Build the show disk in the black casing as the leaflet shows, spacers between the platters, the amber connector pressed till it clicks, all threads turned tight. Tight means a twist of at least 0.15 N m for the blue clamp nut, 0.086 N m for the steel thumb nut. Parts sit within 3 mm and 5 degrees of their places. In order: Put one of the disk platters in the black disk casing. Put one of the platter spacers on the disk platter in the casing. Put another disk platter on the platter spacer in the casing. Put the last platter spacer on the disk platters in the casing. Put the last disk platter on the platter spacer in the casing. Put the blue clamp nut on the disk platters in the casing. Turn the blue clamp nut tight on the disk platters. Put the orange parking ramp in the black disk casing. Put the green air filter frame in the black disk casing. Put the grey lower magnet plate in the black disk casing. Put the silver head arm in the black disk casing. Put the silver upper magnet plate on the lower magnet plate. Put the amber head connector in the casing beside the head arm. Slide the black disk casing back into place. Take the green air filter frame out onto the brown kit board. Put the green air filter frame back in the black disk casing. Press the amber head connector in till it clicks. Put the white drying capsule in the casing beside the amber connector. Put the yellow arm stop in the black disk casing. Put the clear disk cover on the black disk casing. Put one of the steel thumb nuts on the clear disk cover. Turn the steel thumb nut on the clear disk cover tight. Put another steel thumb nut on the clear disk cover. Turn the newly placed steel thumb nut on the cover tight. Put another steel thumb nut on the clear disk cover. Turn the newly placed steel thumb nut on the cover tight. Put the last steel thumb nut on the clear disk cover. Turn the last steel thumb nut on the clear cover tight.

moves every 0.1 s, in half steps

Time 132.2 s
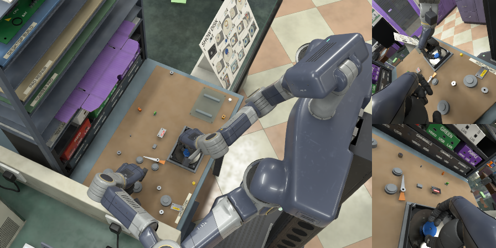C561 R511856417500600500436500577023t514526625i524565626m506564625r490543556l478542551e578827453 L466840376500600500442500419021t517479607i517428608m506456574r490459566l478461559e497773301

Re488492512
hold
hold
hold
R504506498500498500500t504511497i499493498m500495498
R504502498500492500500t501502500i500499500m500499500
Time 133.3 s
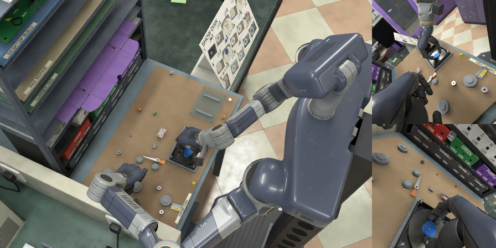C561 R511856417500600501413500550030t515524625i524568626m506568625r490543556l478542551e589829459 L466840376500600500442500419021t517479607i517428608m506456574r490459566l478461559e497773301

R504502498498420501500t499492500r500498506l501498505
R501502497498420501500i500507500m501503500r500499504l500499503
R500502500500414500500t499499499i500504499r500497504l501498505e494462593
R501502502500410500500t500502499r500498503
R502502504498416501500i500500499r500499503l501499503
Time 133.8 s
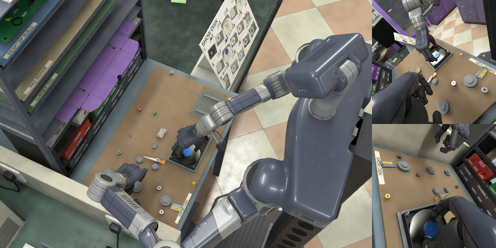C561 R511857417500600501406500465045t515517624i523579625m506574625r490539562l479539558e595823474 L466840376500600500442500419021t517479607i517428608m506456574r490459566l478461559e497773301

R503502503497424499500t500507500i500498501m500498500r500501503
R504502500499428498500t500512499i500494500m500495499r500502500l500501498
R502502499500430500500t501517497i500491499m500493498r500500497l501500497
R500502500500430500500i500491499m500495498r500500497l501500497
R500500500499430498500t499491501i501500501m500506501r500500502l500500502
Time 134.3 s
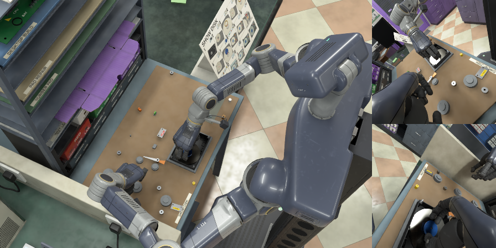C561 R511857417500600501450501413026t517529623i523571624m506569624r490540562l479539556e582808490 L466840376500600500442500419021t517479607i517428608m506456574r490459566l478461559e497773301

R502500499497426499500t498488502i501504502m500508502
R502500499498420501500t497486502i501506501
R504502498500412500500t499495501i500505501m500502501r500500502
R502502499502406499500t500499500m500499500
R502502499502402499500t500501500e406460453
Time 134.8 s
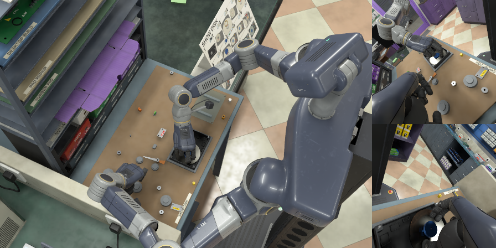C561 R511856417499600500526500403044t515517625i523577626m506576625r490540566l479539559e563799486 L466840376500600500442500419021t517479607i517428608m506456574r490459566l478461559e497773301

R504502498502398499500t500502500
R504502498502394499500e410456429
R504502498500396500500t500506500i501494500m500495500e417454426
R503502501500410500500
R503502501503430501500t500505500i500493500m500495500
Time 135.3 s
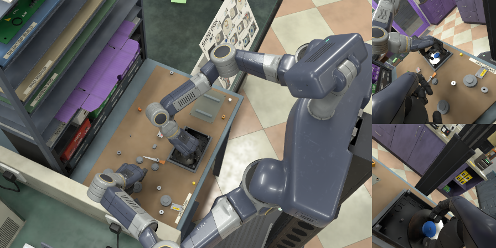C561 R511856417500600499593500464036t516522625i524573626m506572625r490540566l479540559e542788470 L466840376500600500442500419021t517479607i517428608m506456574r490459566l478461559e497773301

R503502501503454501500t499505500i500493500m500495500
R503502501502472499500t499504500i500493500m500495500
R503502501500482500500t499499500i500492500m500495500
R504502500501490502500i500493500m500495500
R504504500t500505499i499496499m500498499
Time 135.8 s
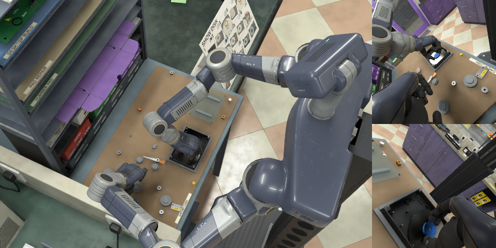C561 R511856417500600499599500490027t515523625i524565626m506565626r490540566l479540559e539786464 L466840376500600500442500419021t517479607i517428608m506456574r490459566l478461559e497773301

R503506501t501514497i499495498m500497498r500500498l500500499
R500508500500504500500t502521495i499493497m500495497r500500497l500500497
R500510500500510500500t502521494i499492497m500494497l501500497e500500500
R503510501501522502500t502519495i499490497r500500497
R504508500501538502500m500492497r500500497l501501498
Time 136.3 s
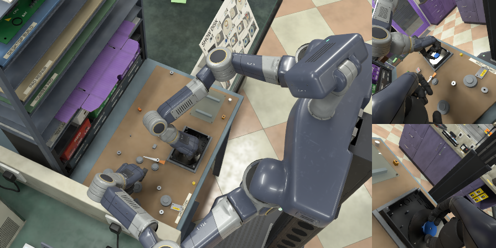C561 R511857417500600500598500482024t514527624i524565625m506566625r491540563l479540556e539786466 L466840376500600500442500419021t517479607i517428608m506456574r490459566l478461559e497773301

R504508500500566500500t503517496l500500498
R504510498500590500500r500500497l500500498e551532558
R504508498500600500500t505517495i498493498m499491497l500500498e564534567
R502508499500602500500r500500497l500501498e574538565
R501508497500600500500t507517495r499501498l500501498e581538557
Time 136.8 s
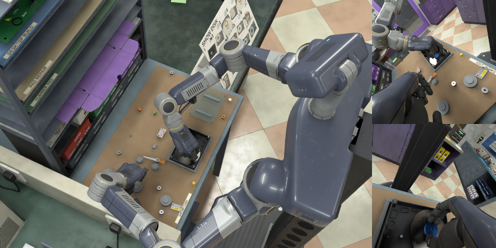C561 R511857417500600500557501418022t513527624i525563625m507567625r491540559l479540553e553794482 L466840376500600500442500419021t517479607i517428608m506456574r490459566l478461559e497773301

R499508498500596500500e581536546
R499508498498590501500e579534536
R498508501500586500500t506516496m499490497r500501499l500501499e573528530
R498508501500582500500e565524521
R498508501500578500500e557522513
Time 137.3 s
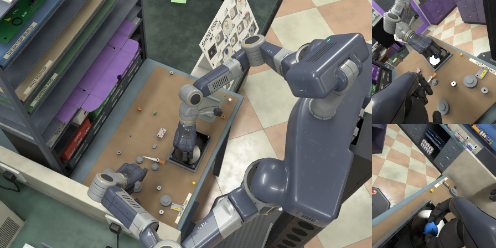C561 R512857417500600500479500402022t514528624i524562625m507567625r490541557l478542551e573801492 L466840376500600500442500419021t517479607i517428608m506456574r490459566l478461559e497773301

R496508502500574500500r500501499
R497508503500570500500
R497508503500568500500
R497510503500568500500t509514497i499497499m499491497r500501500
R498510505500568500500t507508498i499500500l500500501
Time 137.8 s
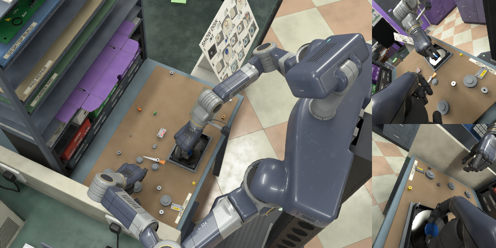C561 R512857416500600500425500434023t513527624i524561624m507568625r490542556l478542551e585810489 L466840376500600500442500419021t517479607i517428608m506456574r490459566l478461559e497773301

R498508505500564500500t506507499i499501500m499493498r500500502l501499502
R497508508503542501500m499491498r500499503l501499503
Rt500506499i499499500
hold
Rt499509498i499496499
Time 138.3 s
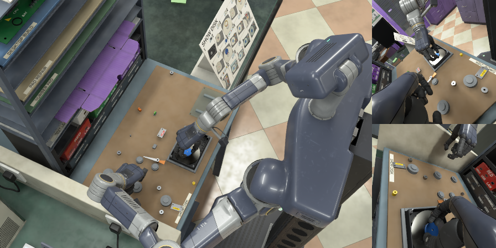C561 R511857416499600500409499458022t519528624i523563625m506566625r490542559l479541554e591817482 L466840376500600500442500419021t517479607i517428608m506456574r490459566l478461559e497773301

R501506506500502500500t499507498i500497499m500494498
R502504508500498500500t500502500i500499500m500498500
R501500511502492499500t500499500i500501500m500501500
R500500509502480499500t500497500i500503500m500502500
R501502506500468500500t499496500i500504500m500504500
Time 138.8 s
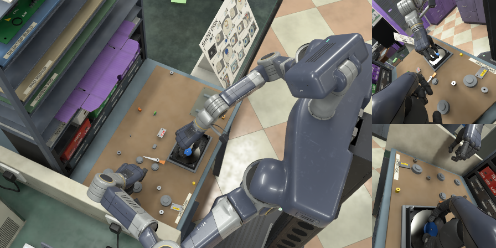C561 R511857417500600500415500447026t519526624i524566625m506568625r490542559l479541554e589815485 L466840376500600500442500419021t517479607i517428608m506456574r490459566l478461559e497773301

R502502504500452500500t499495500i500505500m500505500
R503502501500442500500t498493500i500509500m500508500r500500502l500499502
R503502501500438500500t497494500i500510500m500507500l500499504
R502502499499436498500t497495500i500509500m500506500l500499504
R500502500499434498500t496497500i500507500r500500502l500499503
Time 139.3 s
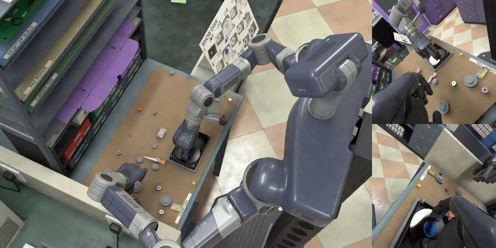C561 R511857418500600500451500413042t517519624i523576625m506576625r490542561l479540557e579801494 L466840376500600500442500419021t517479607i517428608m506456574r490459566l478461559e497773301

R502500499500432500500t497498501i500504501
R502500499500428500500t498500501i501500501m500500501r500499504l500500502
R502500499500424500500t500507500i500497500m500498500l501500500
R502502499500420500500t501514498i500493499m500494499r500500499l501501498
R501502497500416500500t501519496i499490499m500492498e423476456
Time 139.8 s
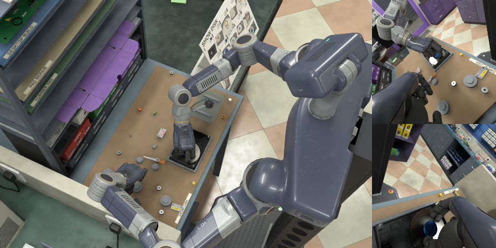C561 R511857418499600500518500402038t515522624i523576625m506575625r490541565l479539559e564796489 L466840376500600500442500419021t517479607i517428608m506456574r490459566l478461559e497773301

R501502497500410500500t501513497m500493498l501500497
R503500497502406499500t500505499i500496500m500497500r500500497l500500498
R505500496502404499500t498487502i501505501m500505502r500499503l500500502e421468429
R504500494500404500500t496494502i501503501m500503502l500499503
R503500497500416500500t497503500i500499500m500498500r499500503l500499502
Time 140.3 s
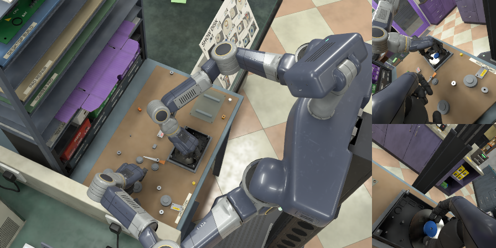C561 R511857418499600499591500458035t516522625i523572625m506573625r491540565l479539559e544788473 L466840376500600500442500419021t517479607i517428608m506456574r490459566l478461559e497773301

R504500500502434499500t500510498i500496499r499501498l500500499
R504502500502454499500t500510498i500495499m500495499r500500497l500500497e473484460
R504500500502470499500t500509498i500496500r500500497
R504500500500482500500m500497499r500500497l501501498
R504500498500490500500i500497500l501501498
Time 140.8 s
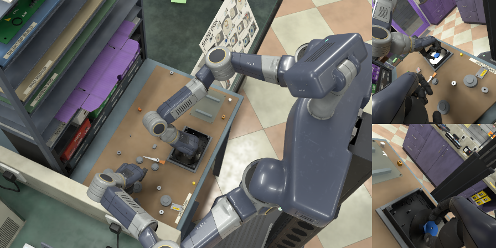C561 R511857418500600500599500489025t517528624i523568625m506569624r490540561l479540556e538785465 L466840376500600500442500419021t517479607i517428608m506456574r490459566l478461559e497773301

R504502498t499508498m500497499r500501498l500501498
R504504500500500500500i500497499
R504506500500504500500t498508498r500501499
R504508500500510500500r500501499
R504508500500522500500
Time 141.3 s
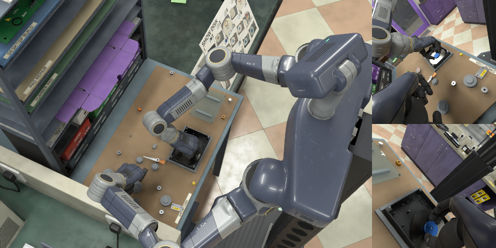C561 R511857418500600500599500487025t517528624i524568625m506569624r490542559l478540554e538785465 L466840376500600500442500419021t517479607i517428608m506456574r490459566l478461559e497773301

R504508500500538500500
R504508500500566500500e531520543
R504508498498588501500e548526561
R504508500498598501500t504509498i499497500m500495499e562534568
R503508501500600500500t506510498m500494499r500500499l500501499e572536566
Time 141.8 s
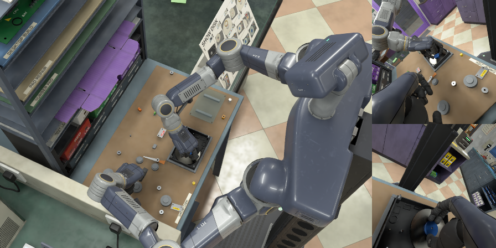C561 R511857418499600500572501430024t512529623i524567624m506570624r490542559l478540554e548790478 L466840376500600500442500419021t517479607i517428608m506456574r490459566l478461559e497773301

R502508499500596500500e577536557
R502508499498592501500t508511498i498496499e578532550
R503508501498590501500t509509498m500497499e577528544
R503508503499580498500t509505500i499498500m500499500
R501506502498548501500r500500501l501499501
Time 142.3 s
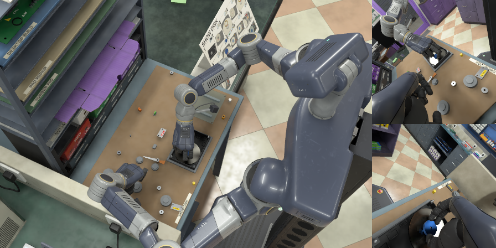C561 R511857418500600500494500400024t512529623i524568625m506568625r490542558l478541553e568797491 L466840376500600500442500419021t517479607i517428608m506456574r490459566l478461559e497773301

Rt507506499i499497500
Rt508509498i498494499m500497499
Rt509510498m500496499
Rt506507498i499495499m500498499
R505504497502498499500t502502500i500499500m500501500
R505500497502492499500t500499500i501501500m500502500
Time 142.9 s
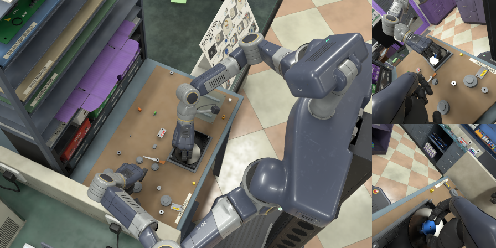C561 R511857418499600500492500400024t512528624i524568625m506567624r490542559l479540554e569798492 L466840376500600500442500419021t517479607i517428608m506456574r490459566l478461559e497773301

R505500497502480499500t500498500i501503500m500504500
R504500498500464500500t500497500i500504500m500504500
R502500499500442500500t500495500i500505500m500505500
R503500501500426500500t502492501i500507501m500504501r500499503l500500502e431478461
R502500499500414500500t503492501i500507501m500503501r500499505l500500503
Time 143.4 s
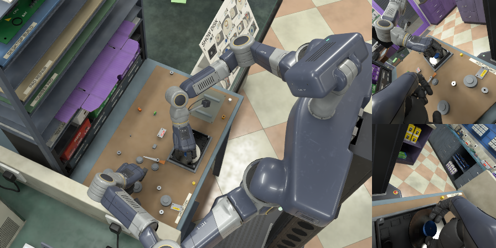C561 R511857417500600500535500406035t512523624i524573625m506573625r490541560l479540554e559795486 L466840376500600500442500419021t517479607i517428608m506456574r490459566l478461559e497773301

R500502500500408500500e421468439
R503502501502406499500t502498500i500504500r500499503
R503502501502408499500t500506500i500496500m500495500r500500503l500499503
R503502501500418500500e448474436
R503502501501434502500m500495500
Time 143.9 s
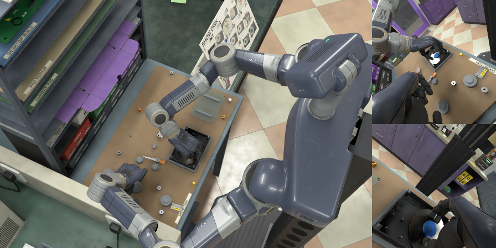C561 R511856417500600499593500464036t516522625i524575626m506571625r490540566l478539559e541787470 L466840376500600500442500419021t517479607i517428608m506456574r490459566l478461559e497773301

R503502501503454501500t499505500i500494500m500495500
R503502501502470499500t499504500i500494500m500495500
R503502501500484500500t499501500i500494500m500495500
R503502501500492500500t499499500i500494500m500500499
R503504503i500494500
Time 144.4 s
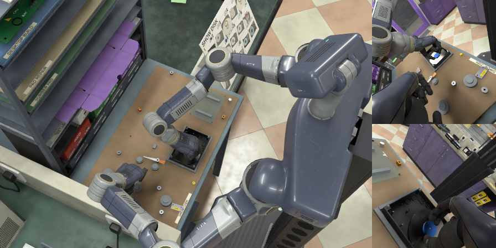C561 R511856417500600500599500490027t516525625i524568626m506566626r490541566l478539559e538785464 L466840376500600500442500419021t517479607i517428608m506456574r490459566l478461559e497773301

R503506503t499501500i500498500m500499500
R501508502501504502500t500513497i499494498m500493499r500500498l501500499
R501510502501510502500t501524493i499490497m500489497r500500497l501500497
R501510502500524500500t502530489i498486495m499486494
R501508502500540500500t503528490r500500497l501500497e515510524
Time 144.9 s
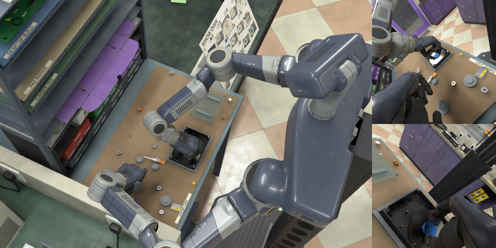C561 R511857417500600500598500482023t514527624i524566625m506565625r490541564l479539557e539786465 L466840376500600500442500419021t517479607i517428608m506456574r490459566l478461559e497773301

R503508501501562502500i498486495m499485494r500500497l500500498e529516544
R503510501501584502500t507523493i498487496m500486495l500500498e546526560
R502512504500594500500t505517494i498491497m500489496r499500497l500500498e559534565
R502512504500594500500t507519494i498492498l500501498e570536565
R500512504500596500500t508520493m499489496r500500497l500501498e576536560
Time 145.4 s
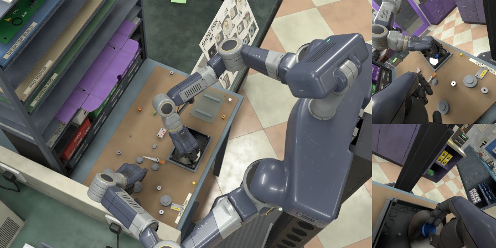C561 R511856417500600500562500421013t508533622i524560623m506563624r490540560l479540554e551791481 L466840376500600500442500419021t517479607i517428608m506456574r490459566l478461559e497773301

R499512503500588500500t509521493i498492498m499488496r500501497l500501498e574530550
R500512504500554500500
hold
R501512506503506501500t513520493r500501499l500501499
hold
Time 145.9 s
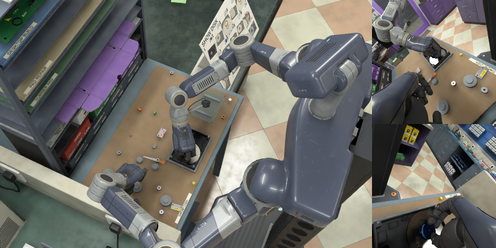C561 R511856416501600499526498403009t504535622i524558623m505560624r490542557l478541551e561795487 L466840376500600500442500419021t517479607i517428608m506456574r490459566l478461559e497773301

hold
R503510507t513519493r500501499
R503506507503500503500t512511497i499500500m501498498r500500502l500499501
R502506508503492501500t509495501i501510502m501508500r500499506l501498506
R501506506503476501500t507485502i501516502m501514501r500498508l501498505
R504506505503446501500t508482503i501516502m500514501r500499507
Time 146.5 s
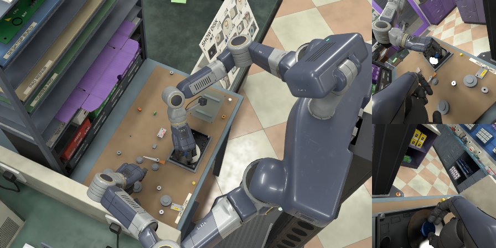C561 R511856417500600499535499406018t510533622i524564624m506567624r490541562l479539556e558794486 L466840376500600500442500419021t517479607i517428608m506456574r490459566l478461559e497773301

R503508503503418501500t507482503i500515502m500508501l500500502e431474446
R502500499501406502500t505492501i499505500e423466434
R500500500501402502500t503494500i499501500l500500502
R502502499503402501500t501498500l500500502
R503500501502410499500t500499500i499498500e449470429
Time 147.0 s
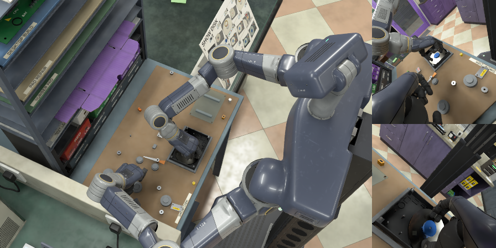C561 R511857417500600500597500474045t517515624i524577625m506575625r490541566l478539559e541787469 L466840376500600500442500419021t517479607i517428608m506456574r490459566l478461559e497773301

R503500503500444500500t499506500m500498500
Rt499515498i500495499m500495498r500500498l501500499
Rt500523496i500492499m500491498r500500497l501500497
Rt501525494i499489498m500489497
Rt501521493i499489498m500490497r500500497l501500497
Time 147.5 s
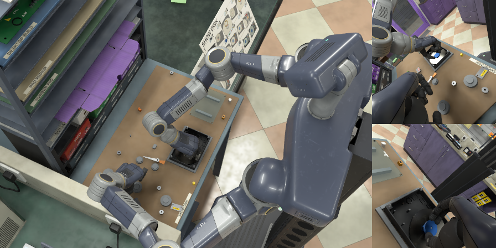C561 R511857418500600500599500490024t516530623i523569624m506569624r490541563l479539557e538784464 L466840376500600500442500419021t517479607i517428608m506456574r490459566l478461559e497773301

Rt501515496i500493499m500491498r500500497
R504504498t500506499i500496500m500494500l500500498
R504508500t500507498m500494499r500501497l500501498
R503510501500502500500t500508498i499497500
R502512499500508500500t500510497m499494498l500501499
